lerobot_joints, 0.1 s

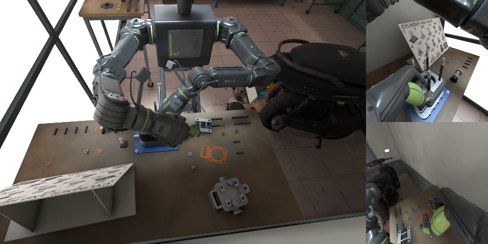R joints 93 18 -58 41 119 -85 1, 584 -44 1074, -49 55 -67, 73 69 3, 12, tips 18 28 106, 17 66 108, 6 44 74, -10 40 66, -22 39 60. L joints 89 17 -81 98 76 -51 67, 447 -151 943, -28 -50 -82, -87 50 -1, 1, tips 16 -34 124, 16 -56 126, 7 -45 63, -10 -42 56, -22 -41 51. Torso joints 297. Base. Camera 857 -108 1498, -55 9 -83, 11 99 3
{"right_j1.pos": 93.2, "right_j2.pos": 18.0, "right_j3.pos": -57.9, "right_j4.pos": 41.5, "right_j5.pos": 118.5, "right_j6.pos": -84.9, "right_j7.pos": 1.2, "right_grip.pos": 12, "right_thumb_x.pos": 17.6, "right_thumb_y.pos": 28.2, "right_thumb_z.pos": 106.1, "right_index_x.pos": 17.4, "right_index_y.pos": 65.9, "right_index_z.pos": 107.9, "right_middle_x.pos": 6.3, "right_middle_y.pos": 43.6, "right_middle_z.pos": 74.3, "right_ring_x.pos": -10.0, "right_ring_y.pos": 40.4, "right_ring_z.pos": 65.7, "right_little_x.pos": -21.6, "right_little_y.pos": 39.0, "right_little_z.pos": 59.7, "left_j1.pos": 88.6, "left_j2.pos": 16.9, "left_j3.pos": -81.0, "left_j4.pos": 98.0, "left_j5.pos": 75.8, "left_j6.pos": -51.1, "left_j7.pos": 66.9, "left_grip.pos": 1, "left_thumb_x.pos": 15.7, "left_thumb_y.pos": -34.4, "left_thumb_z.pos": 124.1, "left_index_x.pos": 16.0, "left_index_y.pos": -55.6, "left_index_z.pos": 126.2, "left_middle_x.pos": 6.6, "left_middle_y.pos": -45.0, "left_middle_z.pos": 62.8, "left_ring_x.pos": -10.0, "left_ring_y.pos": -42.2, "left_ring_z.pos": 56.1, "left_little_x.pos": -21.6, "left_little_y.pos": -41.2, "left_little_z.pos": 51.0, "t1.pos": 297.3, "forward.pos": 0.0, "left.pos": 0.0, "turn_left.pos": 0.0}

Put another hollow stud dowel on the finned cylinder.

{"right_j1.pos": 93.2, "right_j2.pos": 18.0, "right_j3.pos": -57.9, "right_j4.pos": 41.4, "right_j5.pos": 118.5, "right_j6.pos": -84.9, "right_j7.pos": 1.1, "right_grip.pos": 12, "right_thumb_x.pos": 17.8, "right_thumb_y.pos": 28.6, "right_thumb_z.pos": 106.1, "right_index_x.pos": 17.4, "right_index_y.pos": 65.8, "right_index_z.pos": 107.8, "right_middle_x.pos": 6.3, "right_middle_y.pos": 43.8, "right_middle_z.pos": 74.0, "right_ring_x.pos": -10.0, "right_ring_y.pos": 40.5, "right_ring_z.pos": 65.8, "right_little_x.pos": -21.2, "right_little_y.pos": 39.1, "right_little_z.pos": 59.2, "left_j1.pos": 88.6, "left_j2.pos": 16.9, "left_j3.pos": -80.9, "left_j4.pos": 98.0, "left_j5.pos": 75.9, "left_j6.pos": -51.2, "left_j7.pos": 66.8, "left_grip.pos": 0, "left_thumb_x.pos": 15.7, "left_thumb_y.pos": -38.0, "left_thumb_z.pos": 123.6, "left_index_x.pos": 16.5, "left_index_y.pos": -51.6, "left_index_z.pos": 125.2, "left_middle_x.pos": 6.6, "left_middle_y.pos": -45.0, "left_middle_z.pos": 62.6, "left_ring_x.pos": -10.5, "left_ring_y.pos": -41.7, "left_ring_z.pos": 56.6, "left_little_x.pos": -20.9, "left_little_y.pos": -40.4, "left_little_z.pos": 51.7, "t1.pos": 297.3, "forward.pos": 0.1, "left.pos": -0.1, "turn_left.pos": 0.0}
